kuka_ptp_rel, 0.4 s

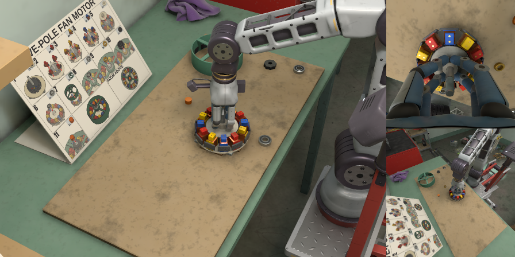R joints -17 -5 118 0 67 77, 661 109 67, 1 0 -100, 51 -86 0, 1, tips 19 -10 145, 18 7 145, -18 8 145, -18 -9 145. Torso joints 138. Base. Camera 240 1013 1005, 35 -63 -70, -88 -48 -1

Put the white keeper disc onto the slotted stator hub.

PTP_REL {A1 0.01, A2 -0.50, A3 -1.68, A4 0.00, A5 2.18, A6 0.00}
GRIP(44.9)
SET_thumb({thumb_x 0.2, thumb_y -10.5, thumb_z 0.4})
SET_index({index_x 0.0, index_y 13.1, index_z 0.4})
SET_middle({middle_x 0.0, middle_y 12.2, middle_z 0.4})
SET_ring({ring_x 0.0, ring_y -11.1, ring_z 0.4})
